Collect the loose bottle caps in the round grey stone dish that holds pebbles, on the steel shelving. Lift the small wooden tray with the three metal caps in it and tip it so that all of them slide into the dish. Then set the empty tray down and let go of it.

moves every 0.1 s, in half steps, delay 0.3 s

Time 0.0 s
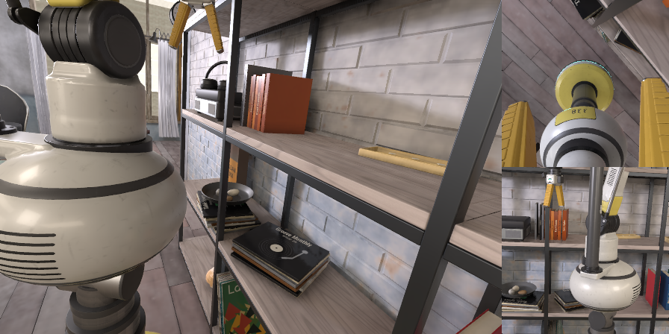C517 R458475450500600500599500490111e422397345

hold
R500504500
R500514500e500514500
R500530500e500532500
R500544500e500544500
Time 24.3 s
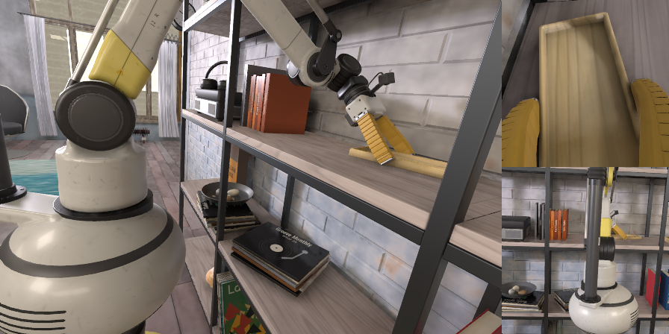C517 R587529387545570445423500436096e469433386

hold
hold
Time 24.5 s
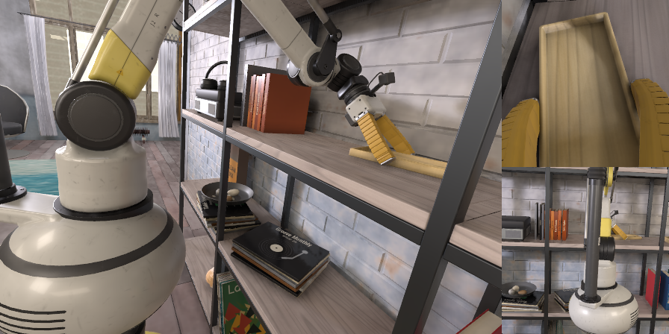C517 R587529387545571445423500436096e469433386

hold
hold
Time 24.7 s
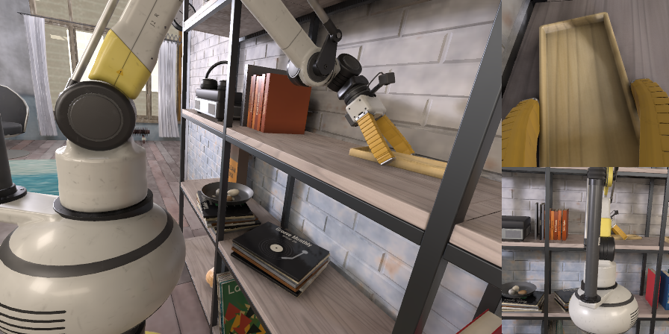C517 R587529387545571445423500436096e469433386

hold
R498494504
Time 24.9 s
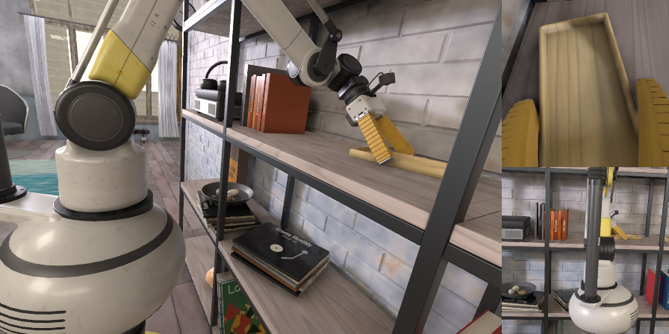C517 R587529387545571445423500436110e469433386

R494482506
R483466511
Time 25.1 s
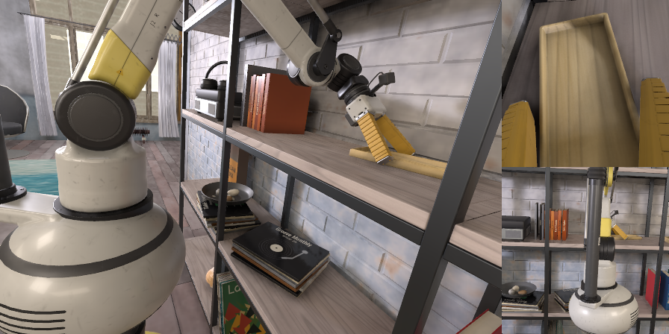C517 R587529387545571445423500436111e469433386

R469452511
R449446507
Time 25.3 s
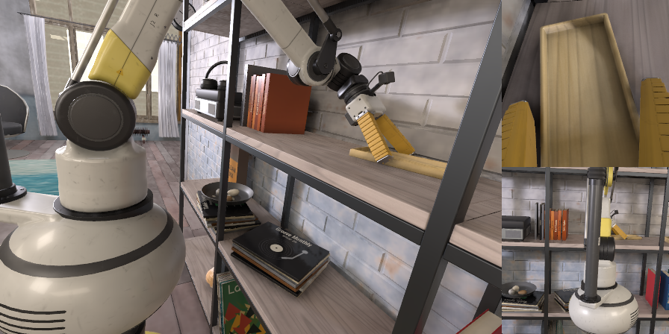C517 R586528387545571445423500436111e468433386

R430452495
R423462488
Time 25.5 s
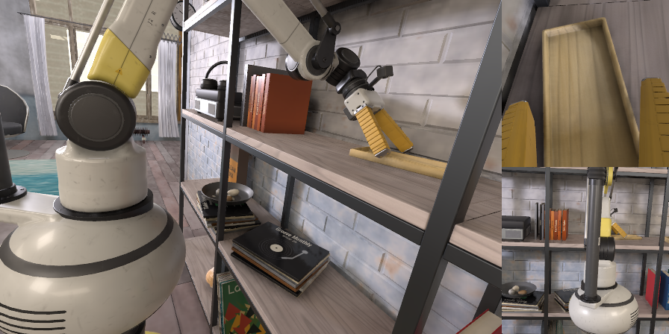C517 R584524388545571445423500436111e466432386

R427468488
R447476489
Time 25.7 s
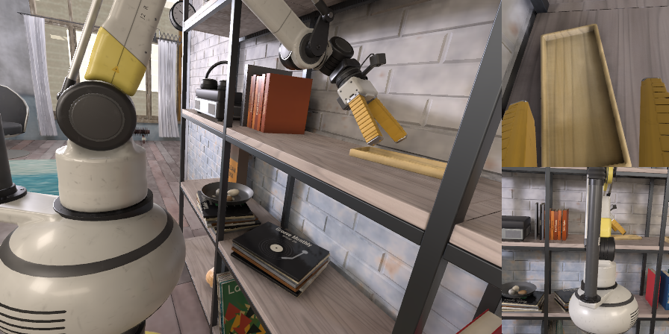C517 R579519389545571446423500436110e460430384

R464484492
R480492494
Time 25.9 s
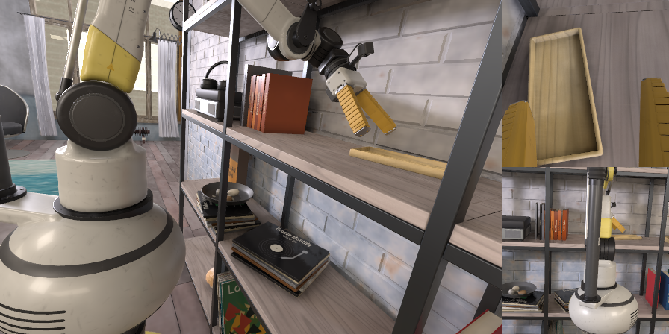C517 R570515387546571446423500436110e452427381

R492498498
hold
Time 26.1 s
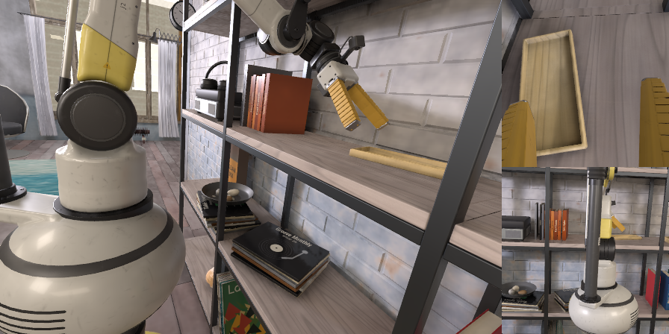C517 R565512386546571446423500436110e446426378

hold
hold
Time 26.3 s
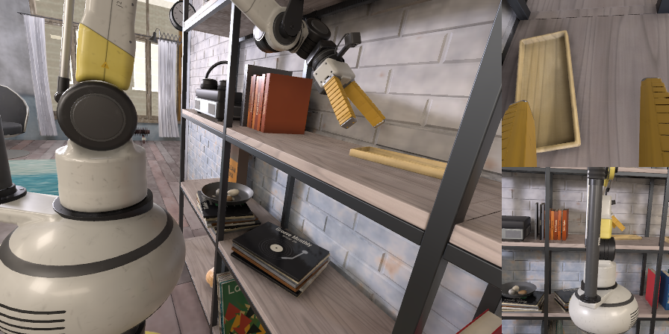C517 R563512386546571446423500436110e443425377

hold
hold
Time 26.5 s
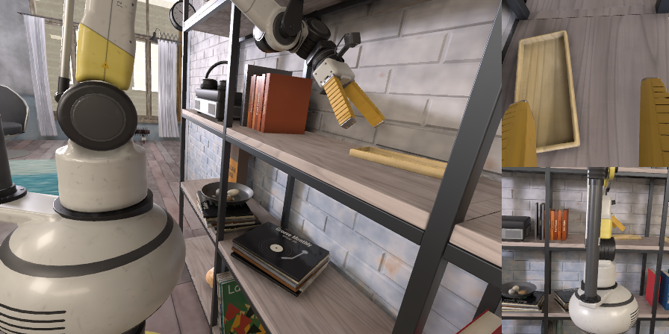C517 R563512386545570446423500436111e443425377

hold
hold
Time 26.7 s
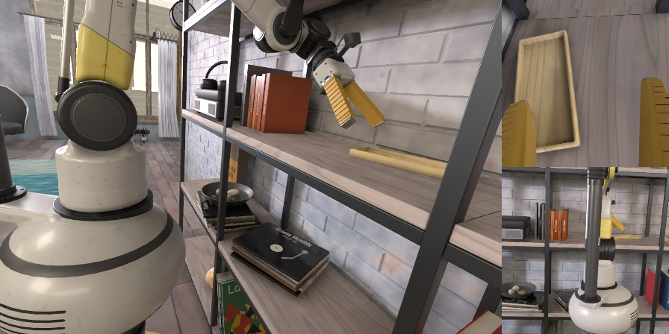C517 R563512386545570445423500436111e443425377

hold
hold
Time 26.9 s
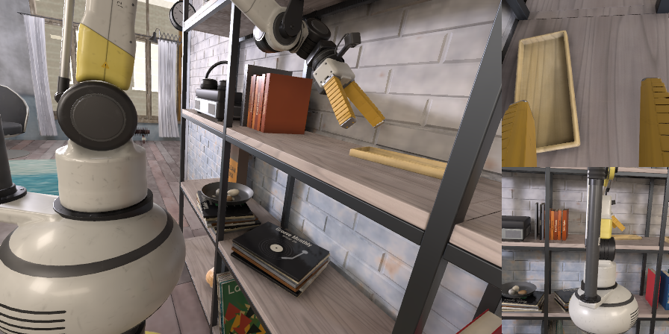C517 R563512386545570445423500436111e443425377

hold
hold
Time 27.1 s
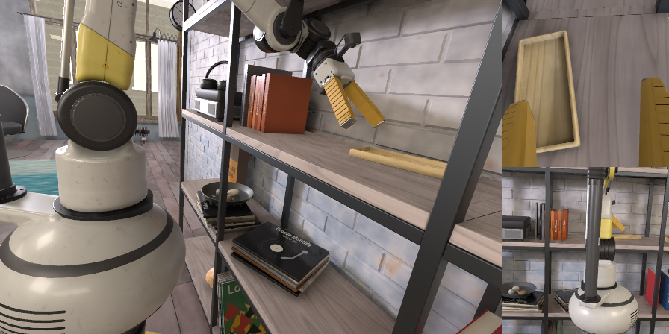C517 R563512386545570445423500436111e443425377

hold
hold
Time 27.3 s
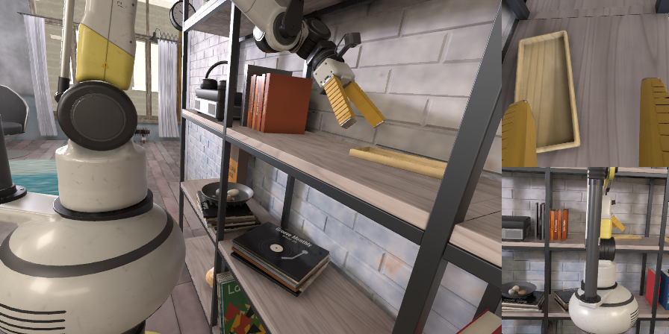C517 R563512386545571445423500436111e443425377

hold
hold
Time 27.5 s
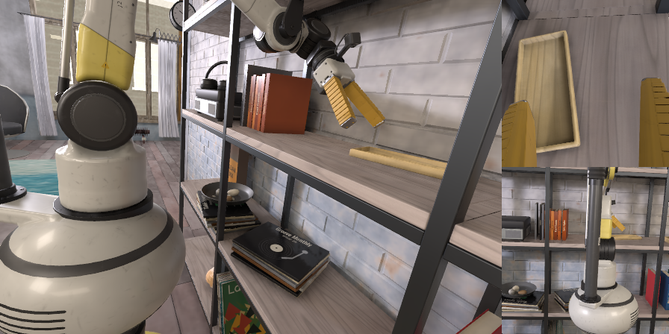C517 R563512386545570445423500436111e443425377

hold
hold
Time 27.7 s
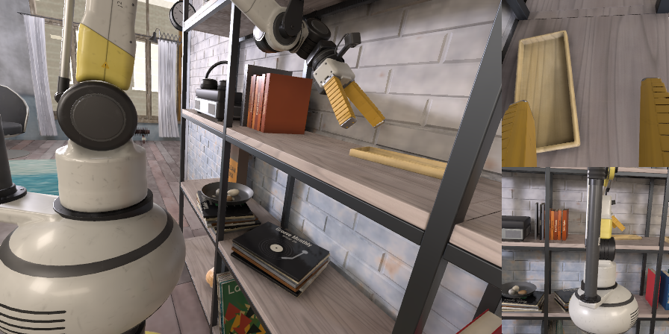C517 R563512386545571445423500436111e443425377

done
